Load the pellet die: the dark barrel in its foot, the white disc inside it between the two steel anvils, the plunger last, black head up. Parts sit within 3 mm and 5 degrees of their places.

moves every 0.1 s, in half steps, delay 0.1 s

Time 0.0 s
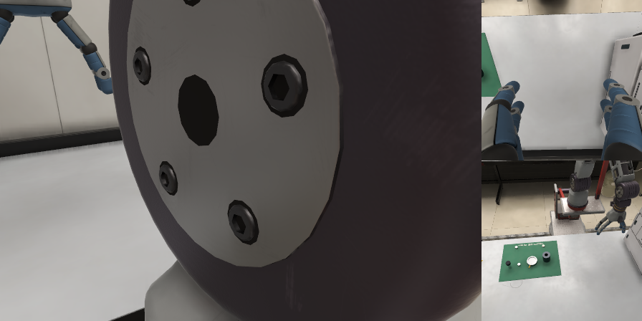C520 R436518368500600500412500452126t518426647i518574647m482574647r482426647e488406308

hold
B500496495
B500485482
B500470465
B501457450
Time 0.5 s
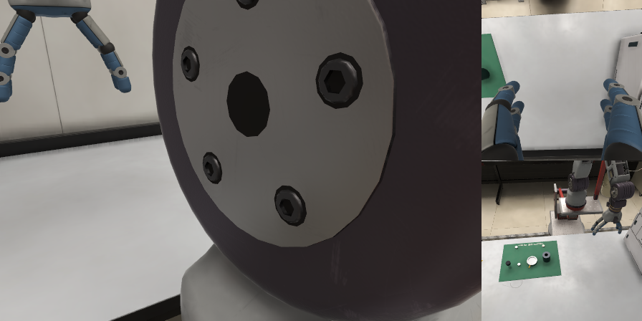C520 R449518376500600500410500456126t518426647i518574647m482574647r482426647e497406313

B503448439
B505444434
B508445434
B510451440
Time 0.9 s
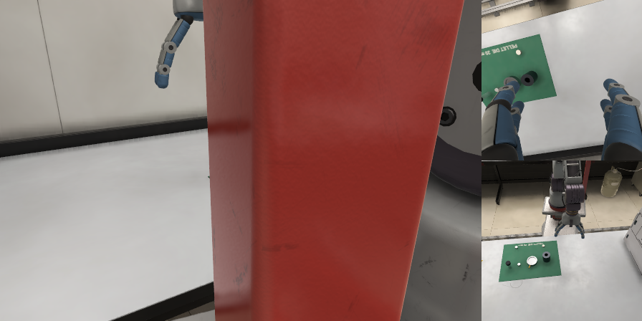C520 R500518404500600500403500474126t518426647i518574647m482574647r482426647e536406333

B510460451
B508473465
B504487483
hold
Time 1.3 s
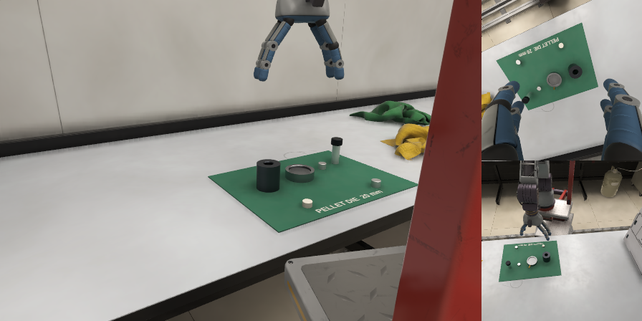C520 R532518418499600500401499485126t518426647i518574647m482574647r482426647e559406343

hold
hold
hold
hold
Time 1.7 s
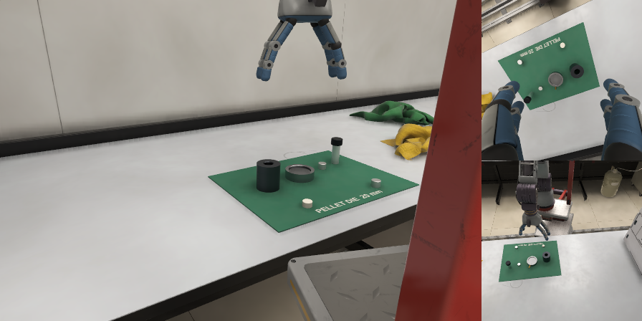C520 R530518417500600500401500485126t518426647i518574647m482574647r482426647e558406343

R492522499t500502500i500498500m500498500r500502500
R479546499t500506500i500494500m500494500r500506500
R469570499t500509500i500491500m500491500r500509500
R465580497t500510500i500490500m500490500r500510500
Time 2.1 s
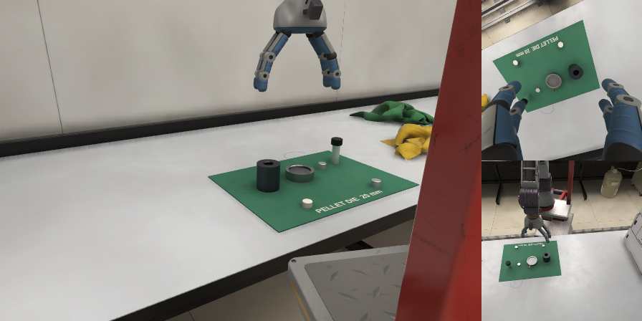C520 R527527417500600500401500485120t518432647i518568647m482568647r482432647e555408348

R462588496t500510500i500490500m500490500r500510500
R462588496t500507500i500490500m500490500r500510500
R466590498t500506500i500489500m500489500r500511500
R470588497t500505500i500489500m500489500r500511500
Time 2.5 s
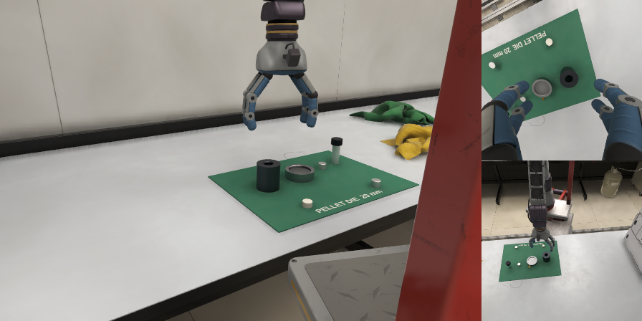C520 R519546416500600500401500485097t518443647i518555647m482555647r482445647e547414359

R480574497t500506500i500489500m500489500r500511500
R488556497t500507500i500489500m500489500r500511500
R494530499t500508500i500489500m500489500r500511500
Rt500508500i500490500m500490500r500510500
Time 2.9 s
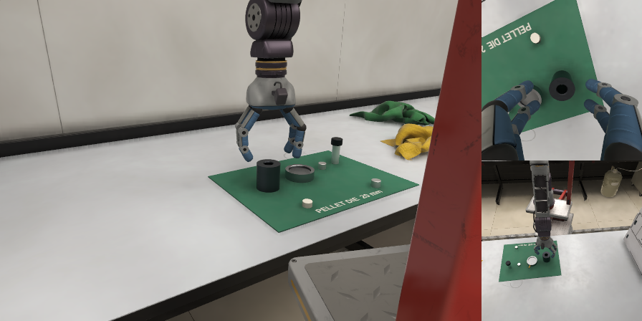C520 R516558416500600500401500485075t518451647i518542647m482542647r482458647e542420366

Rt500508500i500495500m500495500r500505500
Rt500509500i500497500m500497500r500503500
Rt500508500
Rt500507499i500485497m500485497r500515497
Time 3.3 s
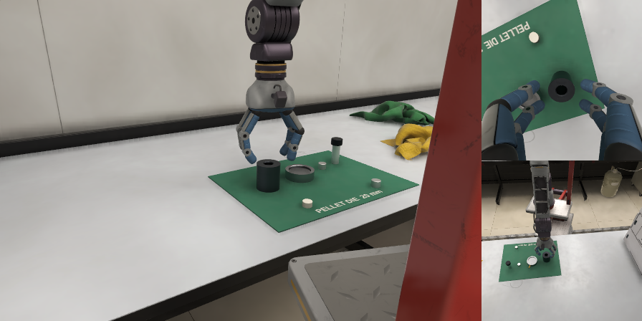C520 R516558416500600500401500485060t518461647i518537647m482537647r482463647e542420366

Rt500501500i500499500m500499500r500501500
R499500498t500504499i500497499m500497499r500503499
Rt500499500i500507501m500507501r500493501
Rt500501500
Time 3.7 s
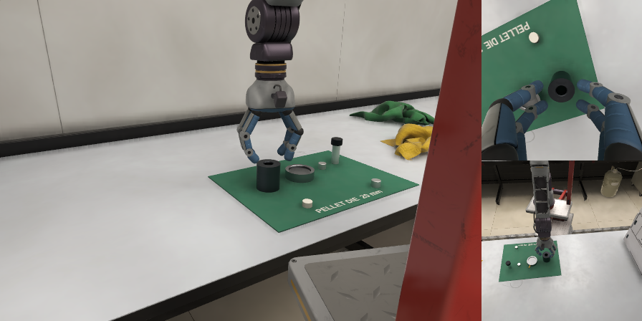C520 R516558416500600500401500485051t518465646i518532646m482532646r482468646e542420366

Rt500499500
hold
R501510502
R501528502
R501540502t500503500i500496500m500496500r500504500
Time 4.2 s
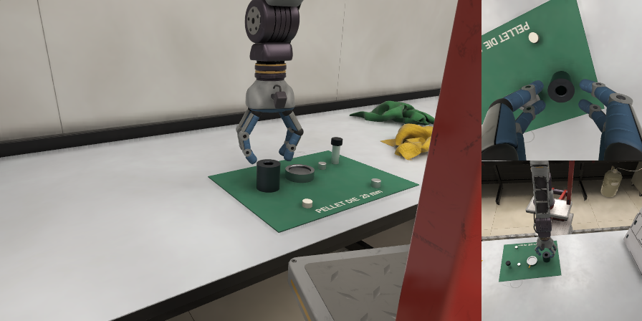C520 R516559416500600500401500485056t518464646i518536647m482536647r482464647e541421368

R500542500t500505500i500495500m500495500r500505500
R500534500i500495500m500495500r500505500
R500516500t500505500i500495500m500495500r500505500
Rt500505500i500495500m500495500r500505500
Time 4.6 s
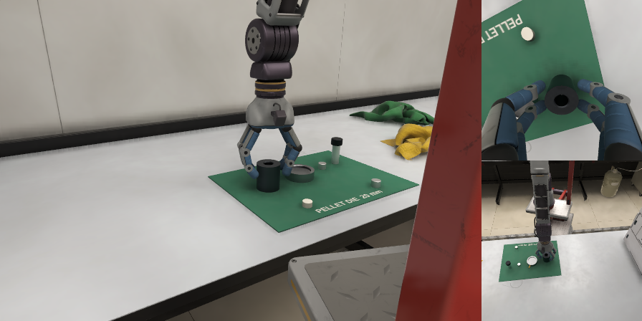C520 R516567416500600500401500485047t518469646i518532647m482532647r482468647e539425372

Ri500495500m500495500r500505500
Rt500504500i500495500m500495500r500505500
Rt500504500i500495500m500495500r500505500
Rt500504500i500495500m500495500r500505500
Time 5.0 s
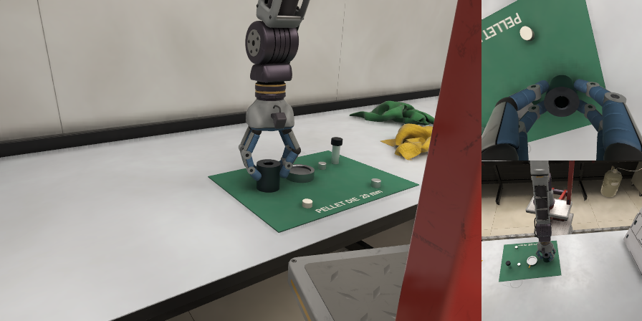C520 R516567416500600500401500485036t518474646i518526647m482526647r482474647e539425372

Rt500505499i500491498m500491498r500509498
Rt500519493i500471488m500471488r500529488
R502490503t500532485i500456475m500455475r500545475
R506470505t500535481i500452469m500452469r500549469
R522454516i500453471m500453471r500548470
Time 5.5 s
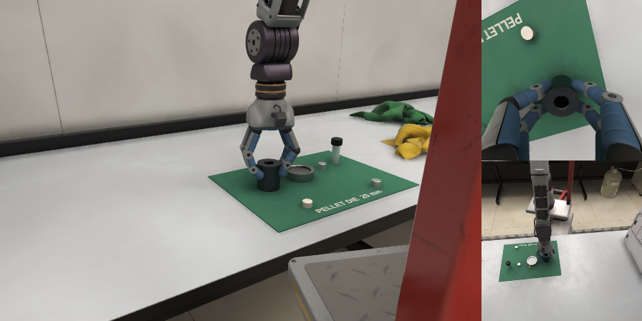C520 R517565417500600500401500485029t519478646i518522646m482523646r482477646e540423371

R544448532t499533483
R562462546m500454471
R572482551
R565500549
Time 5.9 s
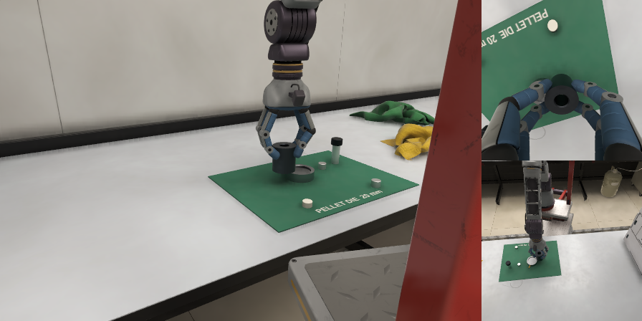C520 R529558425500600500401500485028t521479645i518523646m482522646r482477646e548421371

R549510535
R527510519502500499500
R512504506
R503496500
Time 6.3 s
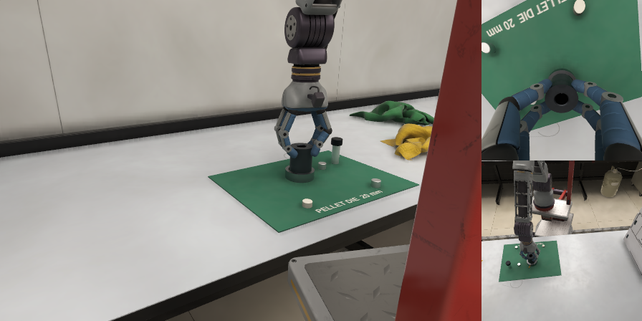C520 R536561430500600500401500485028t521479645i518523646m482522646r482477646e552423375

hold
hold
R497494502
R495494504
hold
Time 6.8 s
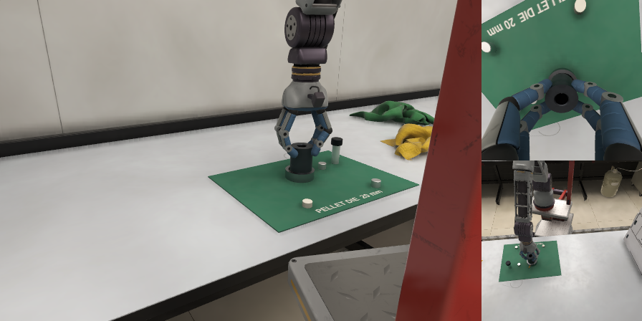C520 R535560431500600500401500485028t521479645i518523646m482522646r482477646e551423375

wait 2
R499498498
R499500498
R499504498
R500506500
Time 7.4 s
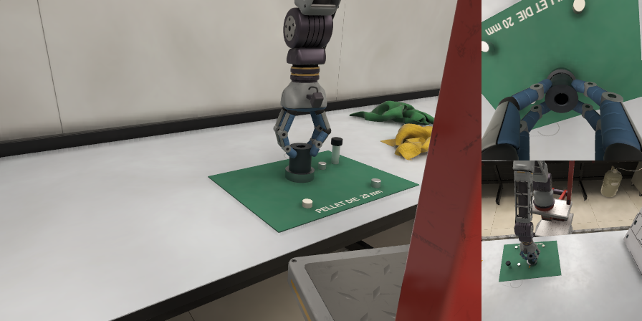C520 R535561430500600500401500485028t521479645i518523646m482522646r482477646e551424376

R500504500
hold
hold
hold
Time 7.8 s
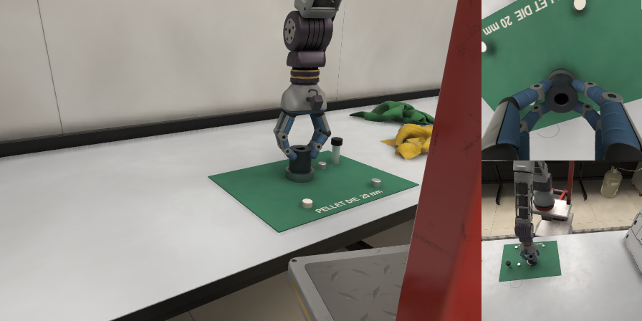C520 R535562430500600500401500485028t521479645i518522646m482522646r482477646e551424376

R500502500t498517493i500473489m500474489r500527489
R500500500t500501500i500499500m500499500r500501500
Rt500499500i500501500m500501500r500500501
Rr500501500
Rt499500500r500501500
Rt499500499i500500499m500501500r500500499
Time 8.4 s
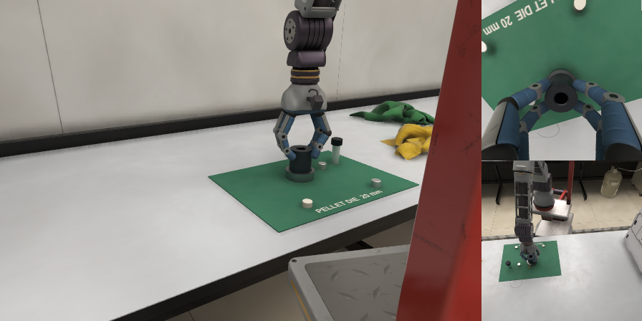C520 R535562430500600500401500485034t521475646i518525646m482524646r482474647e551424376

Rt499496500i500504500m500505500r500496499
Rt498491500i500509500m500510500r500492499
Rt498490500i500509500r500491499
Rt498494501i500505500m500505500r500495500
R500496500t499499501
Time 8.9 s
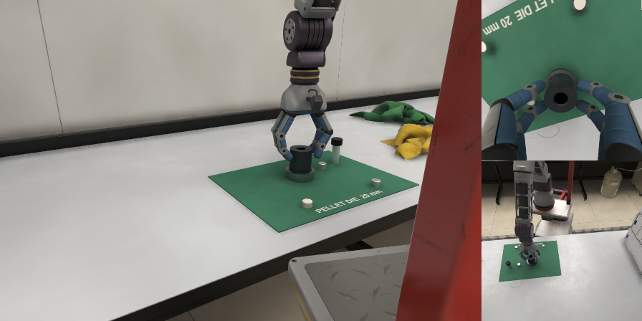C520 R535562430500600500401500485052t519466646i518533646m482533646r482466646e551424376

R502474499r500501501
R507450500i500499500m500499500
R530438493t500504500i500495500m500496500r500504500
R555440486t500507500i500492500m500492500r500507500
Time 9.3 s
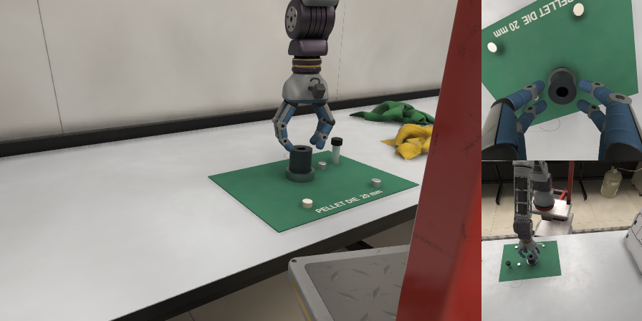C520 R538553430500600500401500485049t518467647i518532646m482532646r482467647e554419370

R578460481t500510500i500490500m500490500r500510500
R591484478t500505500i500496500m500496500r500505500
R597498476t500505500i500496500m500496500r500505500
R597502476t500504499i500495499m500496499r500505499
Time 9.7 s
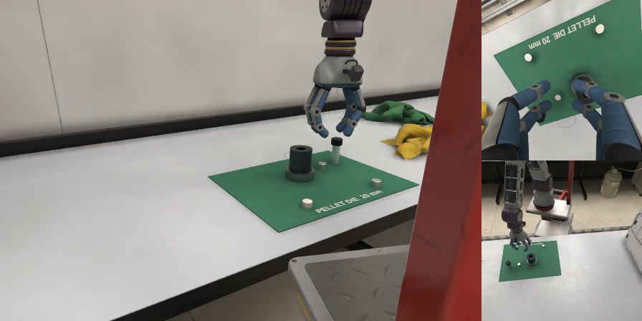C520 R556548425500600500401500485033t518476647i518525646m482525646r482475647e564414364

R591518478t500511497i500485496m500485496r500515496
R583536480t500501500i500499500m500499500r500501500
R556564488t500497501
R528584494m500507503
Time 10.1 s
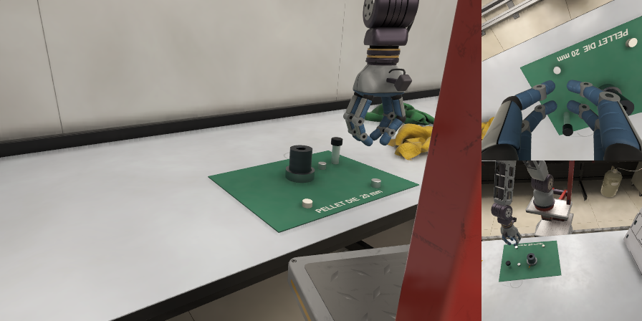C520 R573556421500600500401500485023t518480646i518519645m482519645r482481646e571416367

R509582498
R502560499
R500532500i500501501
hold
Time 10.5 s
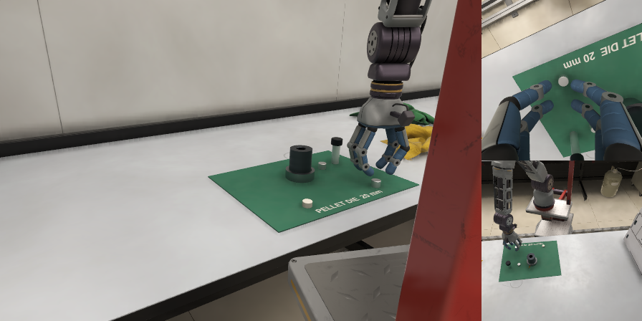C520 R574569421500600500401500485029t518477647i518522646m482523647r482478646e572423377

R500500500
hold
R499502498t500502500i500498500m500497500r500501500
R496516501t500505500i500494500m500494500r500504500
R493530500
R496524501t500505500i500494500m500494500r500504500
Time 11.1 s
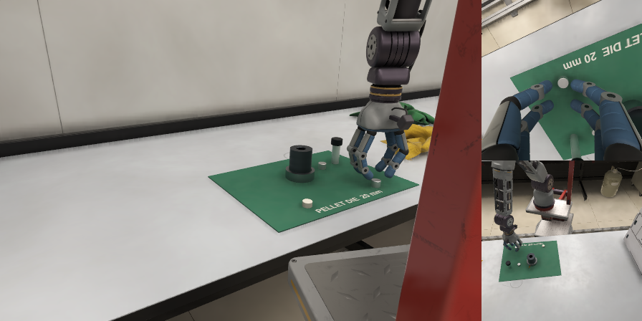C520 R573571421500600500401500485024t518480647i518520647m482520647r482480646e572425380

Rt500505500i500494500m500494500r500504500
Rt500505500i500494500m500494500r500504500
Rt500499500i500499499m500494499r500504500
Rt500499499m500494499r500504500
